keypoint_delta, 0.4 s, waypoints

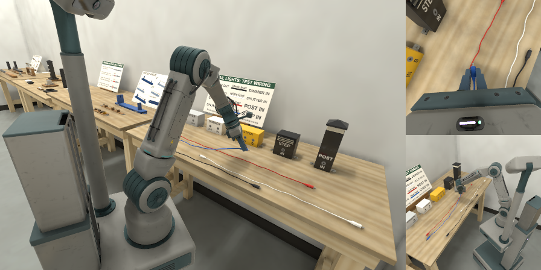R 221 437 849, 50 86 -8, -16 0 -99, 12. Base. Camera 519, 2 41 91, 100 -5 0

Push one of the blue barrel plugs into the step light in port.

R573498487488501540509501564 B500500500
